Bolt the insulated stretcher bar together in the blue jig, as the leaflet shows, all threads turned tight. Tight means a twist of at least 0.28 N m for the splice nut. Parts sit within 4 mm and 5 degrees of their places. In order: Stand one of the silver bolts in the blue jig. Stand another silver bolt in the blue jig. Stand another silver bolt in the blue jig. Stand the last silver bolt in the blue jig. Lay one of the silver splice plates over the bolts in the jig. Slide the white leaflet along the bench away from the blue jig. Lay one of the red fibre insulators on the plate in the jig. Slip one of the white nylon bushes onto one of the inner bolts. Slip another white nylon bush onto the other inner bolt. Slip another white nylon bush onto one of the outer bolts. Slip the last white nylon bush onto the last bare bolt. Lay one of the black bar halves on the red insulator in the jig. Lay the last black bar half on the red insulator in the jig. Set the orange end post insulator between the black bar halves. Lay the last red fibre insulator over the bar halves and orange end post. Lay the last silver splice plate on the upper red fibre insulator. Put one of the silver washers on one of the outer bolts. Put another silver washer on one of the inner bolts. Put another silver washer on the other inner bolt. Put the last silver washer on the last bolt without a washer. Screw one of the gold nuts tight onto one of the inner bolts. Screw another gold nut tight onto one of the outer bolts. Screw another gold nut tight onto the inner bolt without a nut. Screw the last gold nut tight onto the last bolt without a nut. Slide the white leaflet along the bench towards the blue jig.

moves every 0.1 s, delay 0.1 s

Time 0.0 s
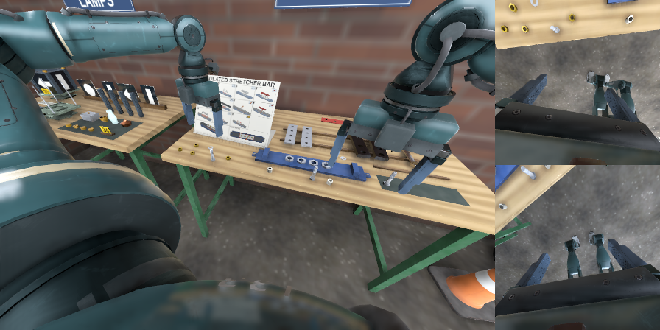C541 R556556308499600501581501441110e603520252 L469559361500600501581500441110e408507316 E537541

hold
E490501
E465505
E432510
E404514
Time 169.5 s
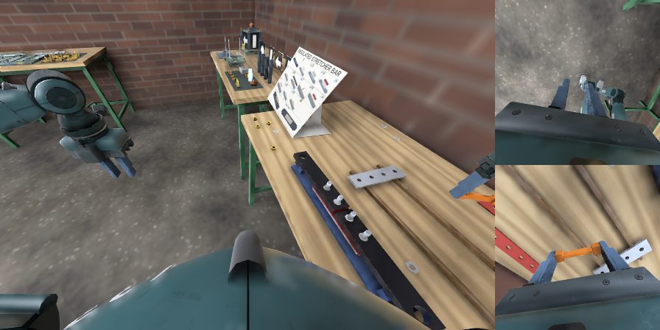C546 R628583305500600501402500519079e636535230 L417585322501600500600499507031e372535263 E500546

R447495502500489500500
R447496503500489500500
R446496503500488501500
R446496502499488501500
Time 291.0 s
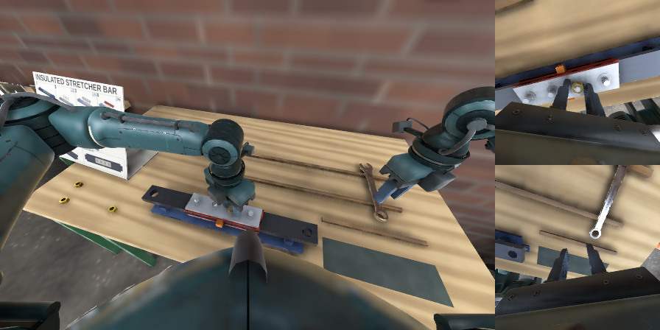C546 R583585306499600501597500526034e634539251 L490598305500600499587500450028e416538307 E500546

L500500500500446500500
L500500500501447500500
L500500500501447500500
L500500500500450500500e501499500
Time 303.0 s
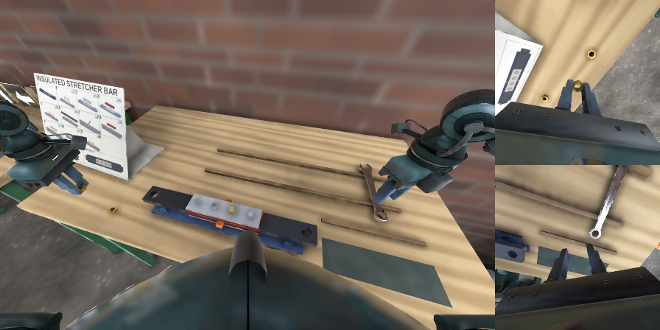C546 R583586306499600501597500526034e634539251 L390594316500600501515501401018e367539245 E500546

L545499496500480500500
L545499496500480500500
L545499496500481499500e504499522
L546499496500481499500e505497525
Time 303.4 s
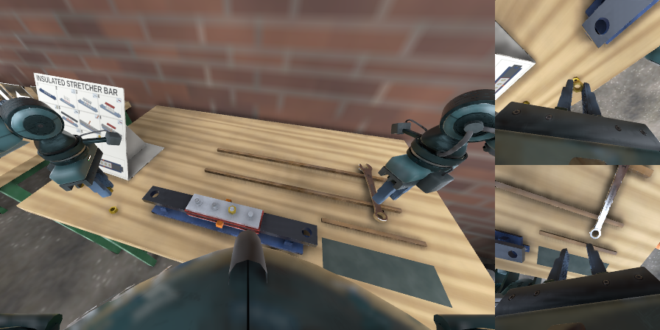C546 R583586306499600501597500526034e634540251 L412594314500600500546500411018e368540253 E500546

L546499496500481500500
L546500496499481500500
L545499496500480499500
L545499495500480499500
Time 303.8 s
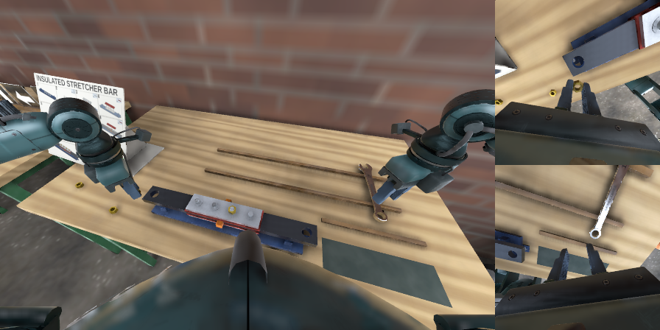C546 R583586306499600501597500526034e634539251 L433593313500600500569500428018e373540266 E500546

L545499495500481500500
L546499496500481500500
L545499496500481499500e525497536
L545499496500481499500e528498535
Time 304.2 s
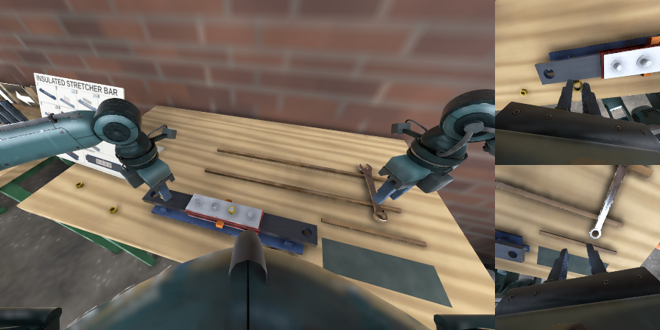C546 R583586306499600501597500526034e634539251 L452592311499600500587500450018e382540282 E500546

L545499496500481500500e531501535
L545500496500480500500e535501534
L545500496500481499500e535499530
L545499496500481499500
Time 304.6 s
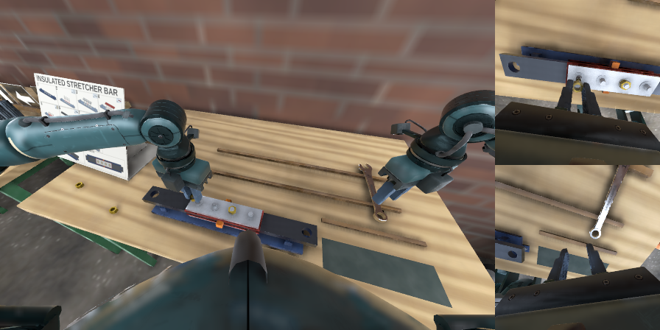C546 R583585306499600501597500526034e634539251 L470592310499600499596500473018e397540297 E500546

L546498495500480500500
L545499495500481500500
L544499496500482499500
L543499496500482499500
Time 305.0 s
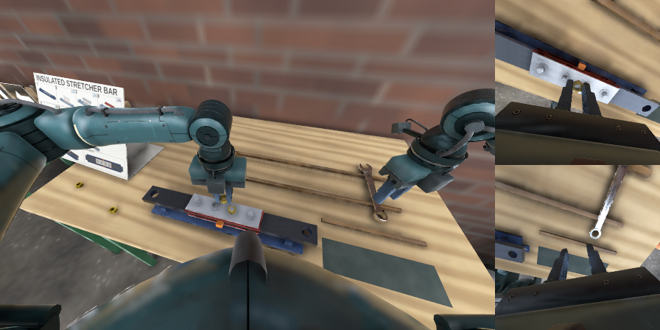C546 R583585306499600501597500526034e634539251 L490592308499600499600501502018e416540307 E500546

L535499497500485500500
L525500497501489500500
L512500499
L504500500500498499500
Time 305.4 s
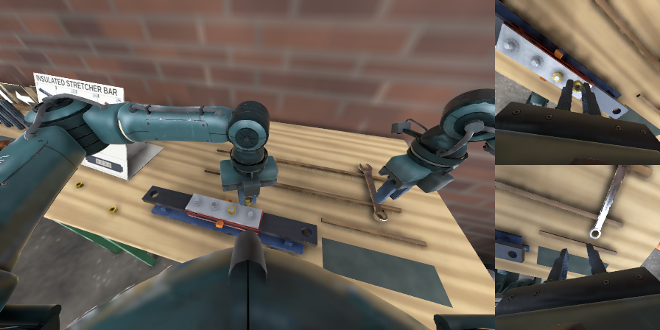C546 R583585306499600501597500526034e634539251 L501592307499600500598501518018e427540311 E500546

hold
hold
hold
L501503492
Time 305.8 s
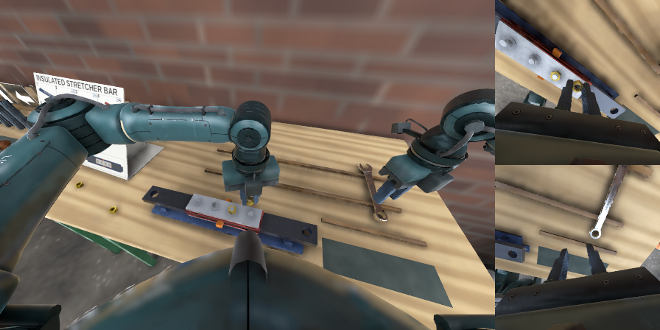C546 R583585306499600501597500526034e634539251 L501592307500600499598501519018e427540311 E500546

L502506485
L502506486
L501504492
L500504496
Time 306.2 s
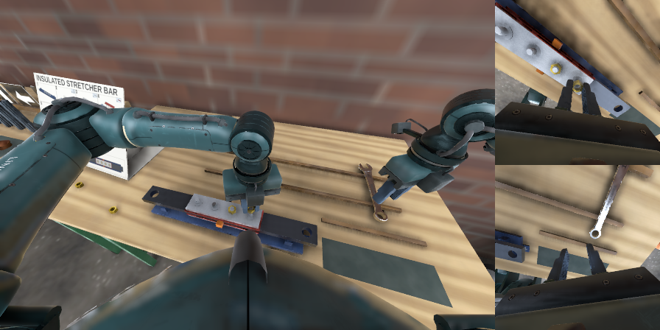C546 R583585306499600501597500526034e634539251 L502594302500600499598501519018e428542311 E500546

L500504499
L500505500
L500505500
L500506500
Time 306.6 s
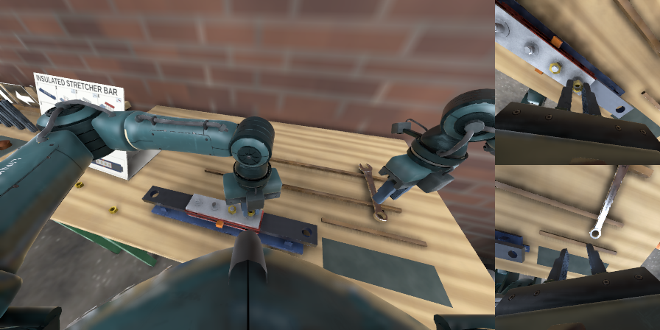C546 R583585306499600501597500526034e634539251 L502596302499600499598501519018e428543311 E500546

L500506500
L500504500
hold
hold
L500502500500523500500
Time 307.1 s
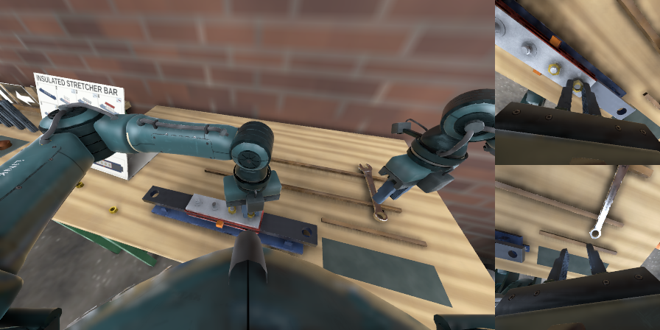C546 R583585306499600501597500526034e634539251 L502597302500600499598501519018e428544311 E500546

L500502500500545500500e501496500
L500502500500554500500
L500502500500554500500
L500502500500554500500
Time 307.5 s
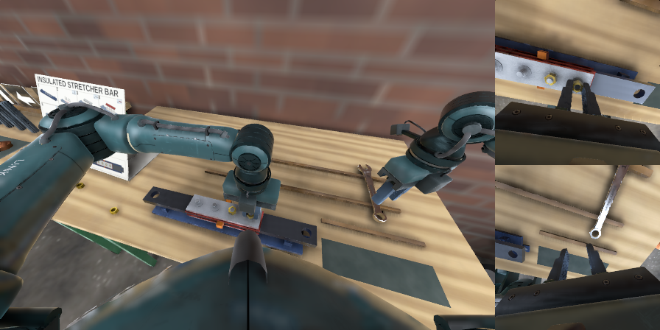C546 R583587306499600501597501526034e634540251 L502598302500600499590500457018e429543311 E500546

L500502500500554500500
L500502500500554500500
L500502500500554500500
L500502500500554500500
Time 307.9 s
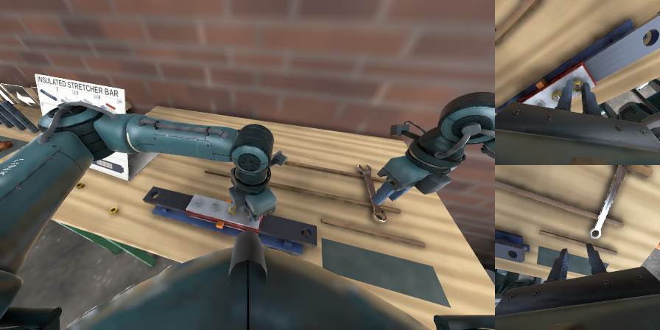C546 R583586306499600501597500526034e634540251 L502598302500600500532500405018e429543311 E500546

L500502500500554500500
L500502500500554500500e501496500
Re500503501 L500502500500554500500
L500502500500554500500
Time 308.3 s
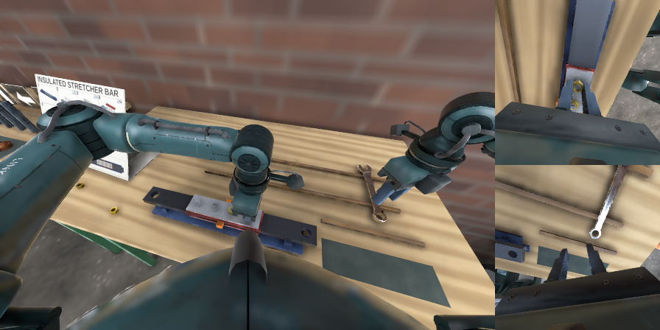C546 R583586306499600501597500526034e634540251 L502598302500600500444500417018e429541311 E500546

L500502500500554500500
L500502500500554500500e500497500
L500502500500554500500
L500502500500554500500
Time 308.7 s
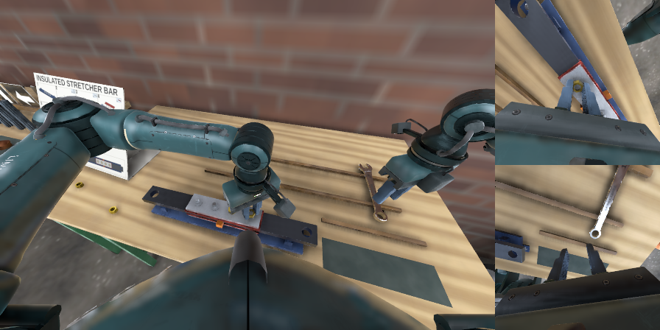C546 R583585306499600501597500526034e634539251 L502597302500600500404500472018e428540311 E500546

L500502500500554500500
L500502500500554500500
L500502500500554500500
L500502500500554500500e500497500
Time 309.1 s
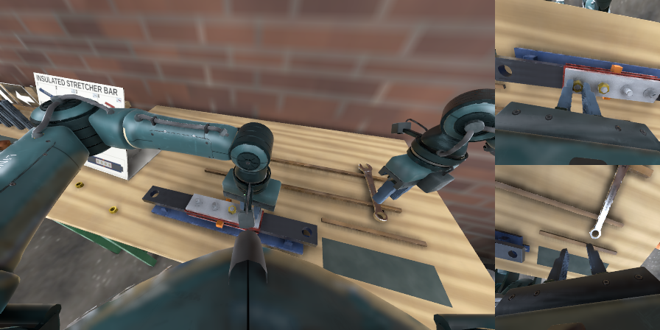C546 R583585306499600501597500526034e634539251 L502598302500600500414500551018e428540311 E500546

L500502500500554500500
L500502500500555500500
L500502500500550500510
L500502500500532500500
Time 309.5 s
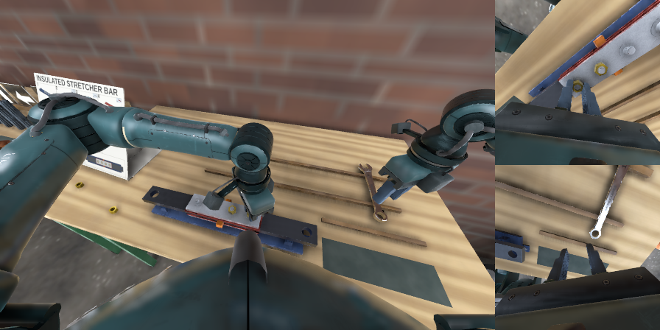C546 R583586306499600501597500526034e634539251 L502598302500600500485500599022e428539311 E500546

hold
L500499500500502500500
L500499500500496500500
L500500501500477500500
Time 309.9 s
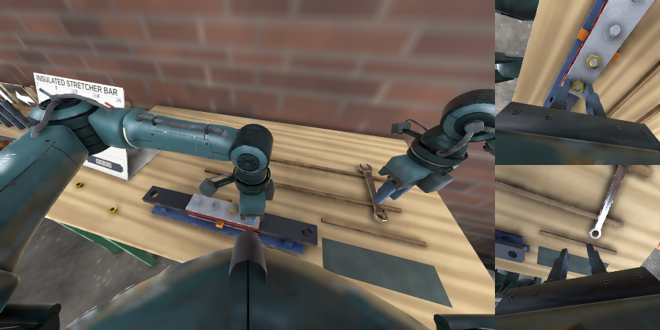C546 R583585306499600501597500526034e634539251 L502598302500600500495500600028e428540311 E500546

L500500501500457500500
L500500500500448500500e501499500
L500500500500447500500
L500500500500446500500
